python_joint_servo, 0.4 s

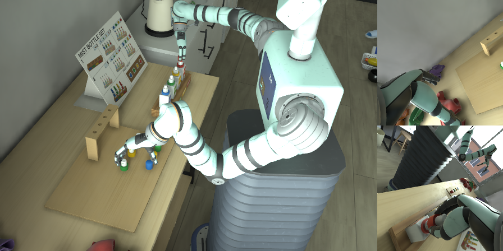R joints 15 74 -14 52 153 -121 -78, 314 -589 951, 0 0 -100, -1 100 0, 23, tips 12 21 104, 20 55 105, 5 57 105. L joints 38 -10 17 125 60 -164 61, 454 214 1104, 0 0 -100, -100 0 0, 81, tips 13 10 103, 18 -89 104, 3 -89 105. Torso joints 346. Base. Camera 390 990 1926, -7 -75 -66, -100 2 7
right.servo_j([0.258, 1.295, -0.246, 0.914, 2.663, -2.119, -1.363])
right.gripper.move(0.023)
right.move_thumb(0.012, 0.021, 0.104)
right.move_index(0.020, 0.055, 0.105)
right.move_middle(0.005, 0.057, 0.105)
left.servo_j([0.670, -0.178, 0.289, 2.180, 1.046, -2.870, 1.060])
left.gripper.move(0.081)
left.move_thumb(0.013, 0.010, 0.103)
left.move_index(0.018, -0.089, 0.104)
left.move_middle(0.003, -0.089, 0.105)
torso.move(0.346)
base.move(0.000, 0.000, 0.000)

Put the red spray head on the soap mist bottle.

right.servo_j([0.270, 1.269, -0.250, 0.884, 2.637, -2.114, -1.385])
right.gripper.move(0.008)
right.move_thumb(0.014, 0.037, 0.100)
right.move_index(0.019, 0.047, 0.103)
right.move_middle(0.006, 0.049, 0.104)
